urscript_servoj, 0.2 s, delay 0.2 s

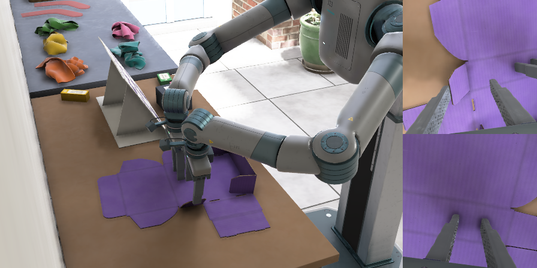R joints 63 11 -81 75 64 -87 62, 638 -7 15, 0 0 -100, 1 -100 0, 40. L joints 62 37 -71 90 79 -79 47, 639 171 79, 0 -28 -96, -2 -96 28, 72. Torso joints 760. Base. Camera 938 1270 959, -24 -82 -52, -96 29 -1
servoj([1.1053, 0.1949, -1.4078, 1.3038, 1.1112, -1.5104, 1.0798]) # right
rq_move(176) # right
servoj([1.0864, 0.6481, -1.2459, 1.5633, 1.3779, -1.3794, 0.8118]) # left
rq_move(111) # left
set_torso([0.760])
set_base([0.000, 0.000, 0.0000])

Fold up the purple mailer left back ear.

servoj([1.0986, 0.1836, -1.4117, 1.2742, 1.1105, -1.4981, 1.0655]) # right
rq_move(175) # right
servoj([1.0603, 0.5400, -1.2676, 1.5090, 1.3654, -1.3052, 0.8467]) # left
rq_move(146) # left
set_torso([0.759])
set_base([0.000, 0.000, -0.0018])
